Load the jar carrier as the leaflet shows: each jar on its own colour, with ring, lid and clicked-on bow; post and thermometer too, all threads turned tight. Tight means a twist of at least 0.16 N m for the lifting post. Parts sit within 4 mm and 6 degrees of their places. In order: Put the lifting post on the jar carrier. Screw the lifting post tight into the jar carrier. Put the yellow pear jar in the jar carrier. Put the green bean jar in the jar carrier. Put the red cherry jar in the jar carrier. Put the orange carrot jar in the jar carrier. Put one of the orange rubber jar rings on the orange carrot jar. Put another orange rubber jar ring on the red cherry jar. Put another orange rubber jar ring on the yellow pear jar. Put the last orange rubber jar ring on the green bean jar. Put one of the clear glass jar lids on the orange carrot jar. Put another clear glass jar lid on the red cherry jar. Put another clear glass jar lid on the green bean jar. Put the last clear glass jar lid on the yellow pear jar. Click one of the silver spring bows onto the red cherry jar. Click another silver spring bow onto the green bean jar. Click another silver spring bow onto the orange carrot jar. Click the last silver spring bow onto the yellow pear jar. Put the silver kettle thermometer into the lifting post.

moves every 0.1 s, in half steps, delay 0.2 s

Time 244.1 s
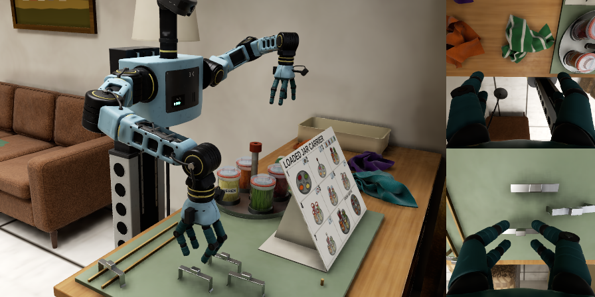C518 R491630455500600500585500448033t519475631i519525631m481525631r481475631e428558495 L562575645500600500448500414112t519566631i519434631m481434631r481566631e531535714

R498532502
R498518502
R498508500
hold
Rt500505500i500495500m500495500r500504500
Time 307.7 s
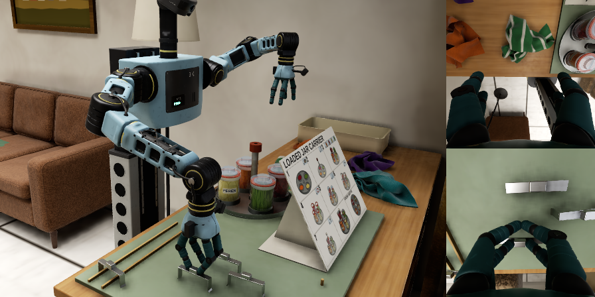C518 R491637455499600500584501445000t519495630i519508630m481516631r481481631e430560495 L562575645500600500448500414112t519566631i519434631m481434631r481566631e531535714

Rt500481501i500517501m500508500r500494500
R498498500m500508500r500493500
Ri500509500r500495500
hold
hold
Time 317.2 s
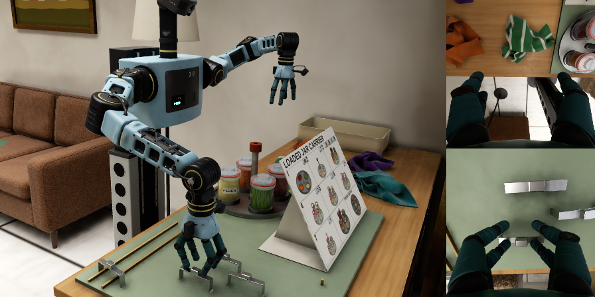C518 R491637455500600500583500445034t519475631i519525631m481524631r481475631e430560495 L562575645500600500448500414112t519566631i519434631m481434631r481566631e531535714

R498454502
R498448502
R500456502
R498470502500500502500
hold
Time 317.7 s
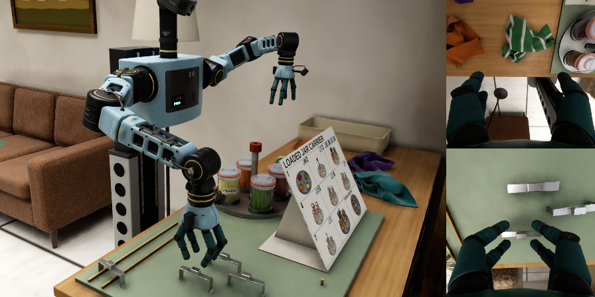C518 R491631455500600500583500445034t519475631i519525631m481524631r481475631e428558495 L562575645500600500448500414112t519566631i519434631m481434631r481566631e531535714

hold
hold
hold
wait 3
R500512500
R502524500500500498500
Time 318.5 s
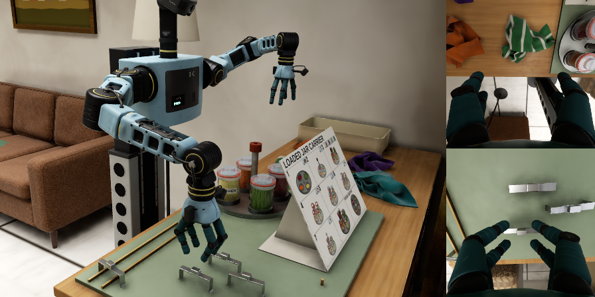C518 R491628455499600500583501445034t519475631i519525631m481524631r481475631e428557495 L562575645500600500448500414112t519566631i519434631m481434631r481566631e531535714

R502538498
R502544500
R500542500
R500532500
R498520500
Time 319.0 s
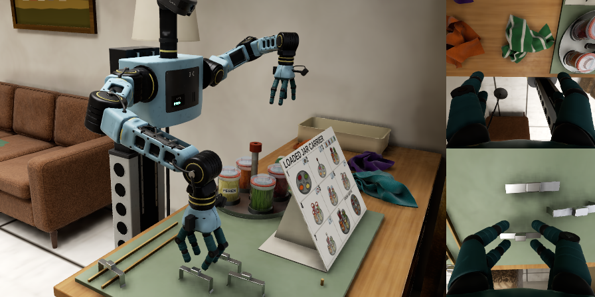C518 R492634454500600500583500445034t519475631i519525631m481524631r481475631e429559495 L562575645500600500448500414112t519566631i519434631m481434631r481566631e531535714

hold
R498502502
Rt500505500i500495500m500495500r500505500
hold
Rt500505500i500495500m500495500r500505500
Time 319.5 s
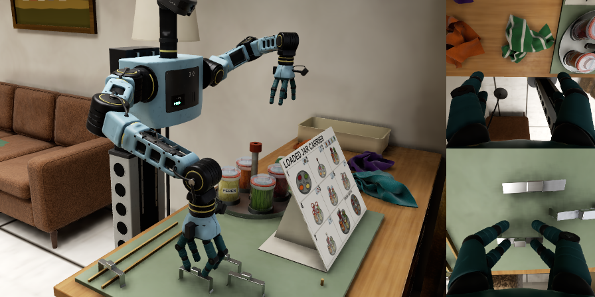C518 R492638454500600500583500445034t519475631i519525631m481524631r481475631e430560495 L562575645500600500448500414112t519566631i519434631m481434631r481566631e531535714

Rt500505500i500495500m500495500r500505500
Rt500505500i500495500m500495500r500505500
Rt500505500i500495500m500494500r500501500
Rt500505500i500495500m500494500r500499500
Rt500505500i500495500m500499500r500499500
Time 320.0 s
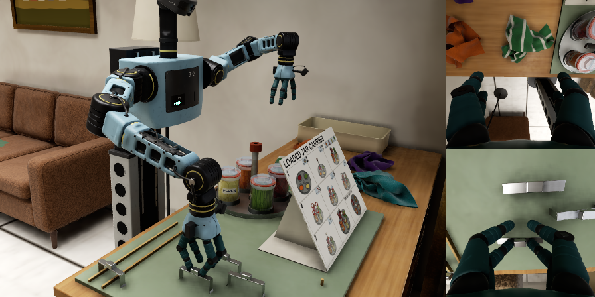C518 R492638454500600500583500445017t519484631i519517631m481518631r481481631e430560495 L562575645500600500448500414112t519566631i519434631m481434631r481566631e531535714

Rt500505500i500495500
Rt500505500i500495500
Rt500505500i500495500
Rt500505500i500495500
Rt500504500i500495500
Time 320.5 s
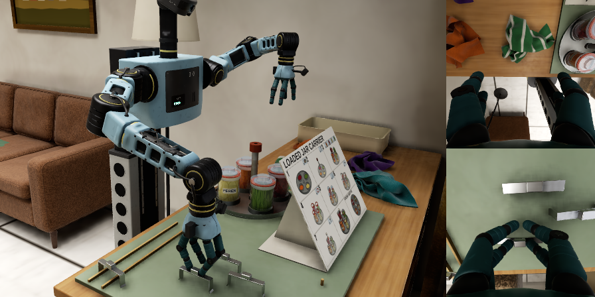C518 R492638454500600500583500445003t519491631i519510631m481517632r481480631e430560495 L562575645500600500448500414112t519566631i519434631m481434631r481566631e531535714

Rt500503499i500495498m500493498r500507498
Rt500511494i500482490m500479491r500521492
Rt500506496i500489494m500486495r500513496
Rt500501499i500497498m500495498r500504499
Rt500500499i500498498
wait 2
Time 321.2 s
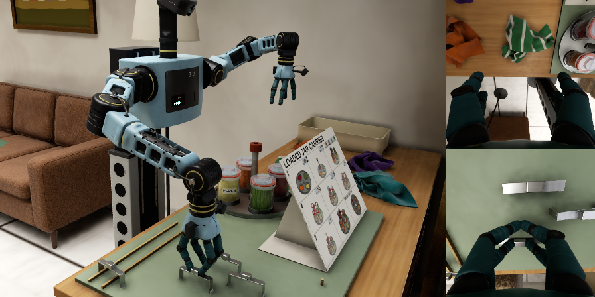C518 R492638454500600500583500445000t519494630i519507631m481516631r481482631e430560495 L562575645500600500448500414112t519566631i519434631m481434631r481566631e531535714

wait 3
R498482502
R496468503
R494470503
R492486503
hold
Ri500497499
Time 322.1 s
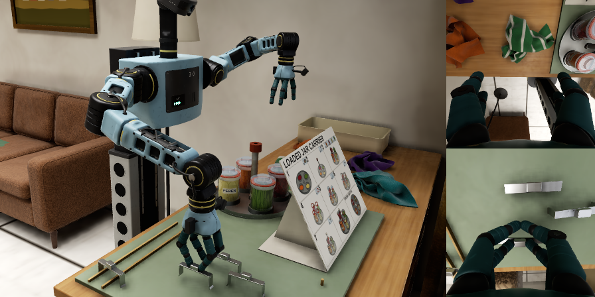C518 R491634454500600500583500445000t519494630i519507630m481516631r481481631e429559495 L562575645500600500448500414112t519566631i519434631m481434631r481566631e531535714

hold
hold
Rt500502500
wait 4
R500504502
R500510502
R500514502
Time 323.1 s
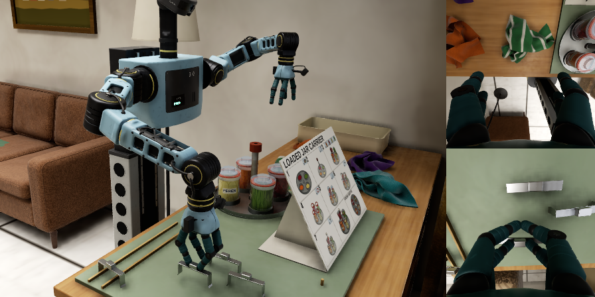C518 R491634455500600500583500445000t519494631i519507630m481516631r481481631e429559495 L562575645500600500448500414112t519566631i519434631m481434631r481566631e531535714

R498516502
hold
hold
hold
hold
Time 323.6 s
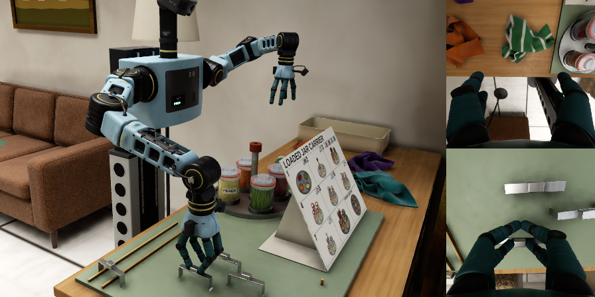C518 R491637455500600500583500445000t519494631i519507630m481516631r481481631e429560495 L562575645500600500448500414112t519566631i519434631m481434631r481566631e531535714

hold
Rt500497500i500502500m500498499r500502499
Rt500488501i500511501m500504500r500497500
Rt500482501i500517501m500509500r500494500
Rt500485500m500509500r500494500
Rm500506500
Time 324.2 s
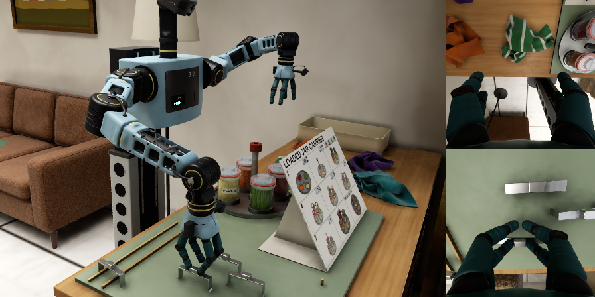C518 R491637455500600500583500445009t519487631i519512631m481518631r481480631e429560495 L562575645500600500448500414112t519566631i519434631m481434631r481566631e531535714

Rr500498500
Ri500502500
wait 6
R498484500
R498470500
R498452500
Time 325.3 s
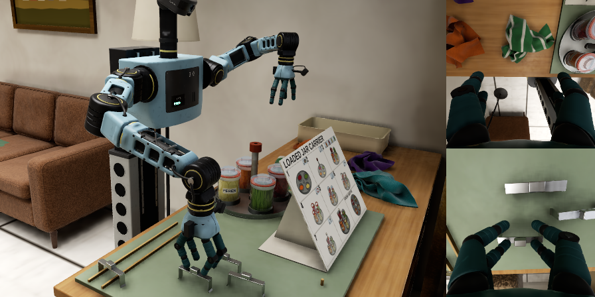C518 R491637455500600500583500445033t519475631i519525631m481525631r481475631e429560495 L562575645500600500448500414112t519566631i519434631m481434631r481566631e531535714

R500446502
R500456502
R498474500500500502500
hold
hold
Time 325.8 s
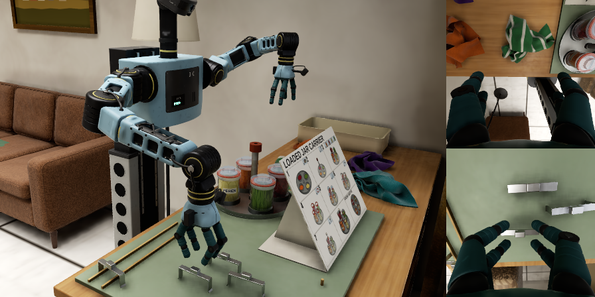C518 R491630455500600500583500445033t519475631i519525631m481525631r481475631e428558495 L562575645500600500448500414112t519566631i519434631m481434631r481566631e531535714

hold
R498498502
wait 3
R497510505e504496499
R497524507500498498500
R497538507
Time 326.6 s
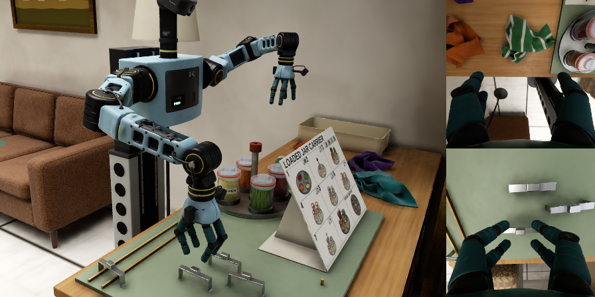C518 R491628455499600500583500445033t519475631i519525631m481525631r481475631e428558495 L562575645500600500448500414112t519566631i519434631m481434631r481566631e531535714

R497544505
R496540503
R496532503
R498518502
hold
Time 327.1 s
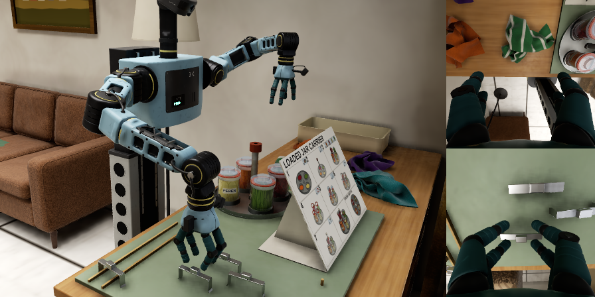C518 R491635455500600500584500445033t519475631i519525631m481525631r481475631e428559495 L562575645500600500448500414112t519566631i519434631m481434631r481566631e531535714

hold
Rt500504500i500494500m500495500r500505500
hold
Rt500504500i500494500m500495500r500505500
Rt500504500i500494500m500495500r500505500
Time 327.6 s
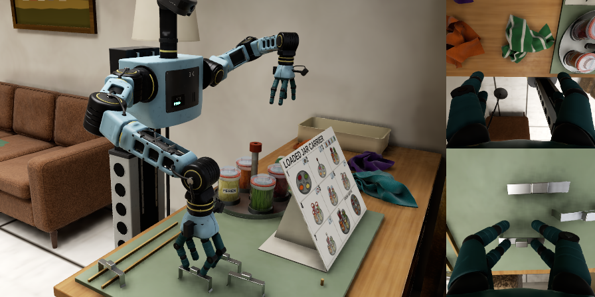C518 R491638455500600500584500445032t519476631i519524631m481524631r481476631e429560495 L562575645500600500448500414112t519566631i519434631m481434631r481566631e531535714

Rt500504500i500494500m500495500r500505500
Rt500504500i500494500m500495500r500505500
Rt500504500i500494500m500499500r500502500
Rt500504501i500494500r500500499
Rt500504500i500494499m500500499r500500499
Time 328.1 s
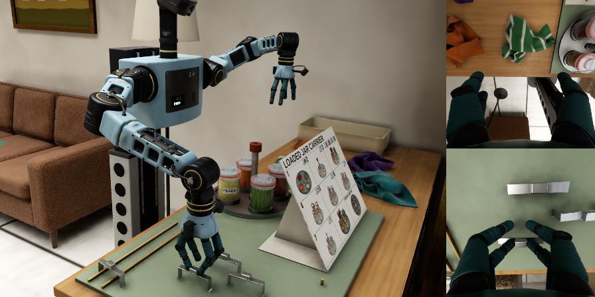C518 R491638455500600500584500445016t519483631i519515631m481518631r481482631e429560495 L562575645500600500448500414112t519566631i519434631m481434631r481566631e531535714

Rt500505500i500494500
Rt500506500i500495500
Rt500505500i500496500
Rt500505500m500501500
Rt500503499i500495498m500496499r500504499
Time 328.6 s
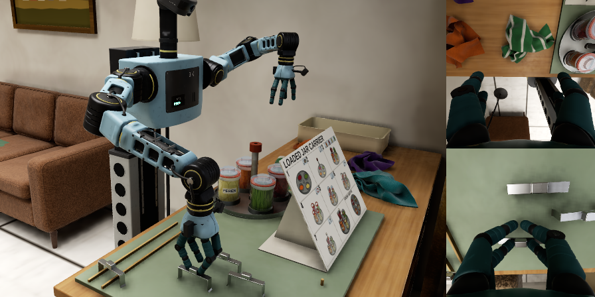C518 R491638455500600500584500445001t519490631i519507631m481519631r481482631e429560495 L562575645500600500448500414112t519566631i519434631m481434631r481566631e531535714

Rt500512494i500481490m500481493r500519493
Rt500506496i500488494m500488496r500511496
Rt500501499i500496498m500497499r500503499
Rm500497499
Rt500501499i500497498
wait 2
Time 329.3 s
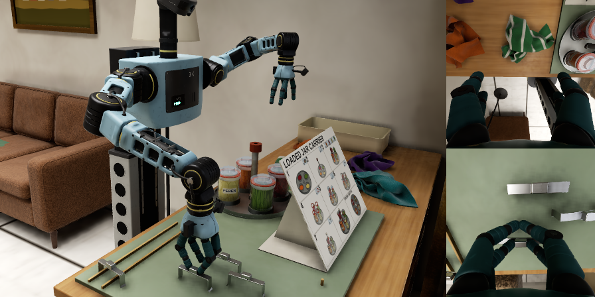C518 R491638455500600500584500445000t519491630i519505631m481518631r481483631e429560495 L562575645500600500448500414112t519566631i519434631m481434631r481566631e531535714

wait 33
R498482500
R500470500
R500472498
R500486498
hold
hold
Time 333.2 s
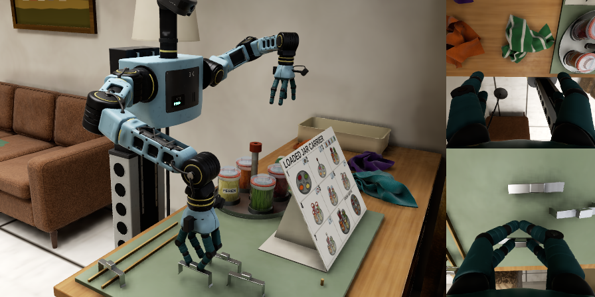C518 R491634455500600500584500445000t519491630i519504630m481518631r481483631e428559495 L562575645500600500448500414112t519566631i519434631m481434631r481566631e531535714

R500500500
hold
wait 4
R498504502
R498510502
R498514502
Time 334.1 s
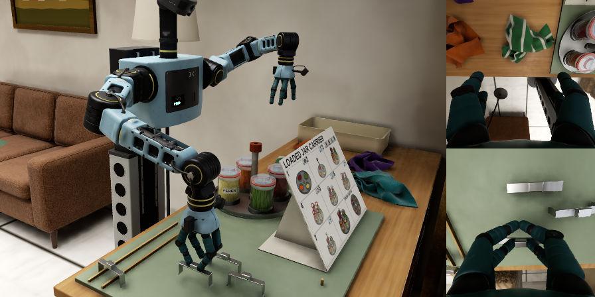C518 R491634455500600500584500445000t519491630i519504630m481518631r481483631e429559495 L562575645500600500448500414112t519566631i519434631m481434631r481566631e531535714

R498516502
hold
hold
hold
hold
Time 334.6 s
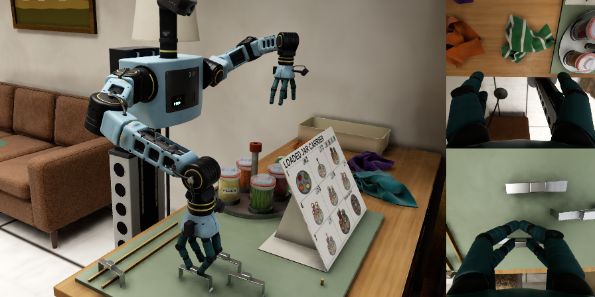C518 R491637455500600500584500445000t519491630i519504630m481518631r481483631e429560495 L562575645500600500448500414112t519566631i519434631m481434631r481566631e531535714

hold
Rt500500499i500499499m500497499r500503499
Rt500494501i500507501m500501500r500499500
Rt500486501i500517501m500505500r500494500
Rt500484501i500520501m500507501r500493501
Rr500494500
Rt500495500m500504500
Rr500498500
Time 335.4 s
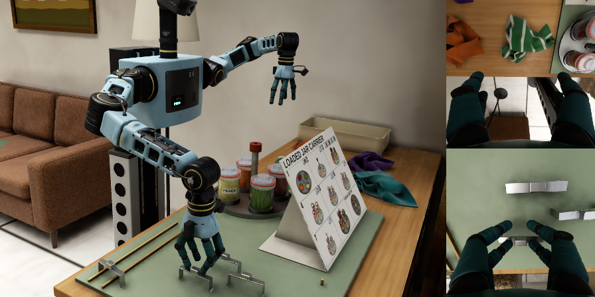C518 R491637455500600500584500445027t519477631i519520632m481522631r481478631e429560495 L562575645500600500448500414112t519566631i519434631m481434631r481566631e531535714

Ri500501500
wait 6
R498484502
R498470502
R498452502
R498446502
